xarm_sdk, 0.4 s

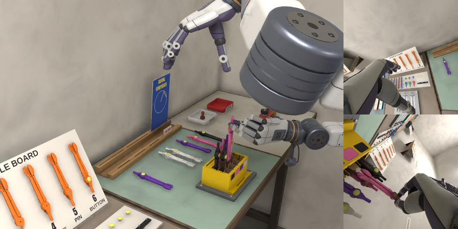R 431 -219 203, 93 -33 16, 33 94 2, 0, tips 16 38 124, 16 57 126, 7 45 63, -10 42 57, -21 40 52. L 523 20 432, 0 0 -100, -100 0 0, 96, tips 15 12 123, 21 -106 124, 4 -106 125, -13 -107 122, -28 -104 102. Base. Camera 444 787 643, 15 -91 -39, -98 -18 4
right.set_servo_cartesian([431.4, -218.8, 203.1, 7.0, 80.5, -12.5])
right.set_gripper_position(0)
right.move_thumb(15.8, 38.0, 124.4)
right.move_index(16.4, 57.4, 126.3)
right.move_middle(6.8, 45.1, 63.5)
right.move_ring(-9.7, 42.3, 57.0)
right.move_little(-21.2, 40.1, 52.4)
left.set_servo_cartesian([522.8, 19.9, 432.4, 179.9, -0.1, -89.9])
left.set_gripper_position(850)
left.move_thumb(15.0, 12.0, 123.1)
left.move_index(21.1, -105.6, 124.2)
left.move_middle(4.0, -106.2, 125.3)
left.move_ring(-12.6, -106.9, 121.5)
left.move_little(-28.2, -104.3, 102.2)
base.move(0.0, 0.0, 0.0)

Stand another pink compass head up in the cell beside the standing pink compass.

right.set_servo_cartesian([436.3, -223.6, 187.8, 8.0, 81.1, -11.5])
right.set_gripper_position(3)
right.move_thumb(17.1, 47.0, 121.5)
right.move_index(17.8, 47.2, 123.1)
right.move_middle(6.8, 45.2, 63.5)
right.move_ring(-9.8, 42.0, 56.5)
right.move_little(-20.8, 40.0, 52.7)
left.set_servo_cartesian([523.0, 19.7, 432.3, 179.9, -0.1, -89.9])
base.move(0.1, 0.2, 0.0)
